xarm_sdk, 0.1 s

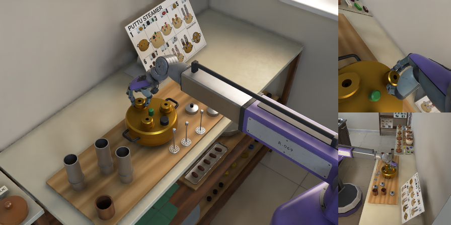R 801 282 124, 0 0 -100, 75 66 0, 34, tips 15 22 121, 25 70 123, 7 72 122, -8 30 72, -16 31 63. Base. Camera -201 689 1148, 62 -33 -71, -48 -88 -1
arm.set_servo_cartesian([801.3, 282.2, 123.7, -179.9, -0.1, 131.6])
arm.set_gripper_position(309)
arm.move_thumb(14.9, 22.0, 121.4)
arm.move_index(24.7, 69.9, 123.0)
arm.move_middle(6.6, 71.8, 122.4)
arm.move_ring(-8.3, 29.6, 72.4)
arm.move_little(-16.3, 31.2, 62.9)
base.move(0.0, 0.0, 0.0)

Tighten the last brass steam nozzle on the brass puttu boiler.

arm.set_servo_cartesian([799.6, 281.1, 120.6, -179.9, 0.0, 102.1])
arm.set_gripper_position(172)
arm.move_thumb(18.1, 51.7, 110.3)
arm.move_index(21.7, 50.6, 118.1)
arm.move_middle(5.7, 51.8, 115.3)
arm.move_ring(-8.3, 28.6, 68.4)
arm.move_little(-16.3, 30.2, 58.9)
base.move(0.1, -0.1, 0.0)
